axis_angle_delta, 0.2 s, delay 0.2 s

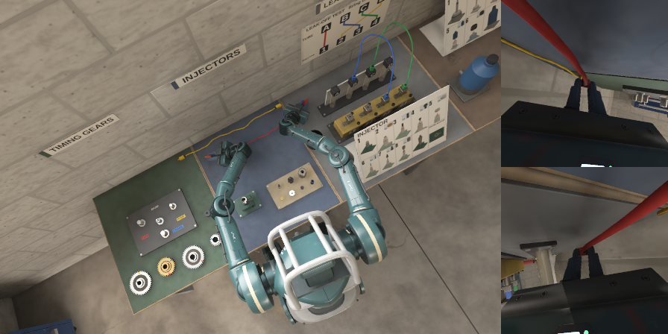R 722 -299 41, 54 -68 -49, 78 62 0, 14. L 669 215 43, 39 75 -53, -89 46 0, 14. Base. Camera 49 38 1535, 31 1 -95, -38 -91 -14

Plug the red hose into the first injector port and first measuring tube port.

right position: -0.4 0.5 2.3; rotation: -0.57 0.23 -0.79 0.1; gripper: 0.0
left position: -0.3 -0.6 2.3; rotation: 0.56 0.46 0.69 0.1; gripper: 0.0
base: 0.0 0.0 0.0
